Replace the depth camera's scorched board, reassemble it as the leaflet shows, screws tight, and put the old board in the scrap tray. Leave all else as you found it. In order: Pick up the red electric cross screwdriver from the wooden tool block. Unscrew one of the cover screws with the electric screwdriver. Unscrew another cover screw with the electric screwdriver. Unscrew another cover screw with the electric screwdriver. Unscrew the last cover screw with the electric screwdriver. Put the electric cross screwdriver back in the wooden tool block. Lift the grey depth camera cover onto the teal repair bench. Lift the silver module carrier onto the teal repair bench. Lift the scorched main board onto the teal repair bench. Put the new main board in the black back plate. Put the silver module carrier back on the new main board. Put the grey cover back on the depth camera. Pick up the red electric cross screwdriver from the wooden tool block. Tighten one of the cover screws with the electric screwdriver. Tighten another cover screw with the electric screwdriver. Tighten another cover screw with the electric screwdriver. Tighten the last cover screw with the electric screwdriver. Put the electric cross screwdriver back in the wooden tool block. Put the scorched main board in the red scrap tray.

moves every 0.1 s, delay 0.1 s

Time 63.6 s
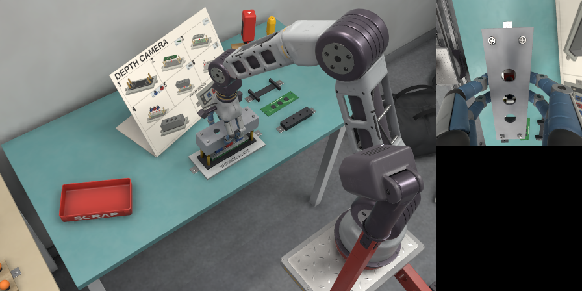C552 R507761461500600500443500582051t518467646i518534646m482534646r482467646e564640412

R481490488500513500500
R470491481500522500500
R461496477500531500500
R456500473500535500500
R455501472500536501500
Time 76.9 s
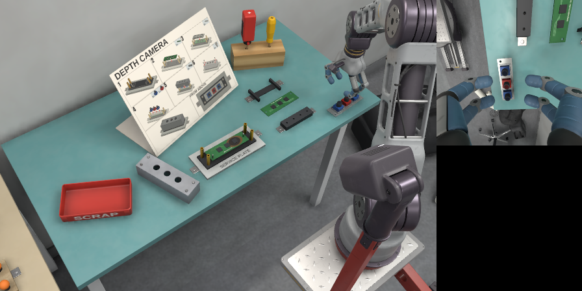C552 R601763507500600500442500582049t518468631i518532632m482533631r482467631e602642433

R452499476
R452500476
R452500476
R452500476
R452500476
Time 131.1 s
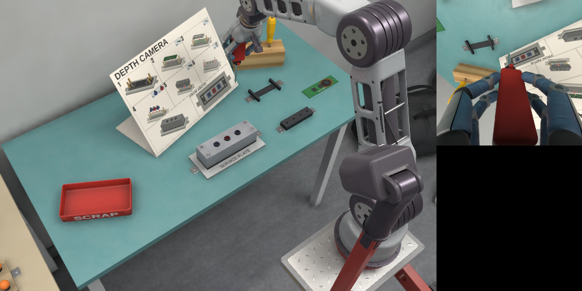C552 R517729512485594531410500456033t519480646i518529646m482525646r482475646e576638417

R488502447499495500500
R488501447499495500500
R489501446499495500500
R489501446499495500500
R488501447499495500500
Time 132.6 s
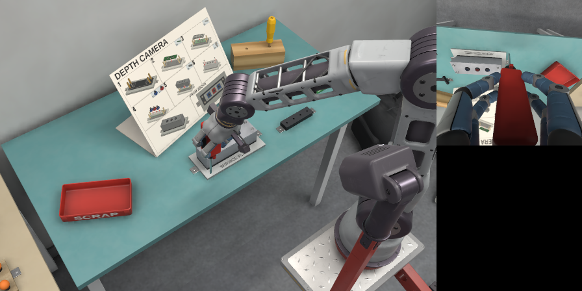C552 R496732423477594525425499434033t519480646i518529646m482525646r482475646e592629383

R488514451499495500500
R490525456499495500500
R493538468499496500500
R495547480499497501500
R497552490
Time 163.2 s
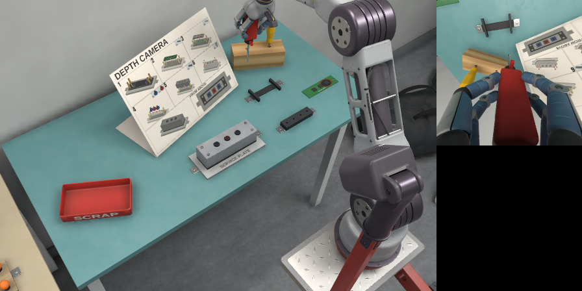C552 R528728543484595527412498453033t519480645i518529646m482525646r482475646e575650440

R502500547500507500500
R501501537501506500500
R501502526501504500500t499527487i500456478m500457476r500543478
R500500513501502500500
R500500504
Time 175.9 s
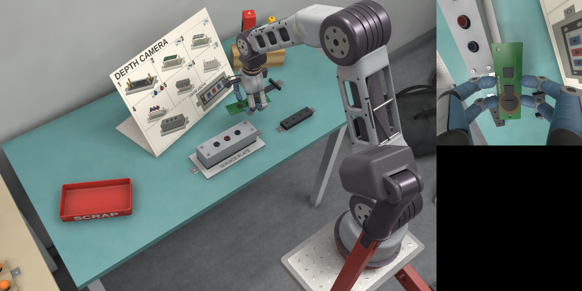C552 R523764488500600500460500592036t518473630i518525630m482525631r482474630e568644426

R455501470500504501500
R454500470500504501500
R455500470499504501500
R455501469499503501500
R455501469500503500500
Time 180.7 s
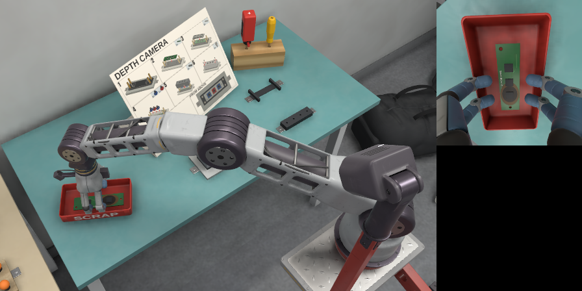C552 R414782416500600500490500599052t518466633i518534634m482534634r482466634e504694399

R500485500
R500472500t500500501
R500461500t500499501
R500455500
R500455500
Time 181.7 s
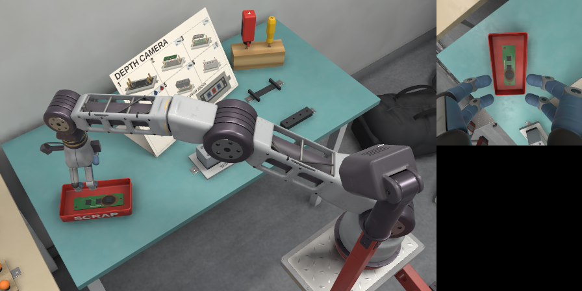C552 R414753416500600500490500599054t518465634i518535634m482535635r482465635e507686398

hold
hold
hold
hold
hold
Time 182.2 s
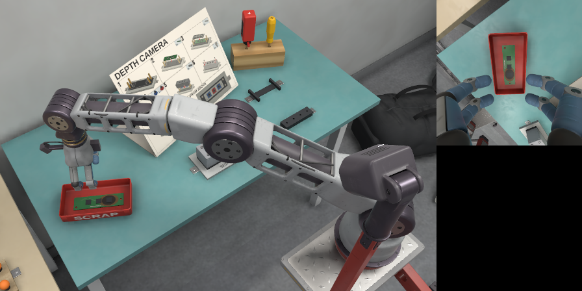C552 R414752416500600500490500599054t518465634i518535634m482535635r482465635e507686398

hold
hold
hold
hold
hold
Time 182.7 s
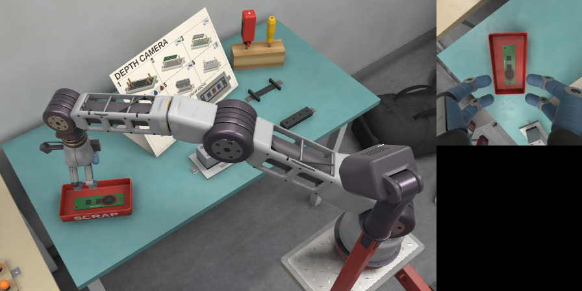C552 R414752416500600500490500599054t518465634i518535634m482535635r482465635e507687398

done
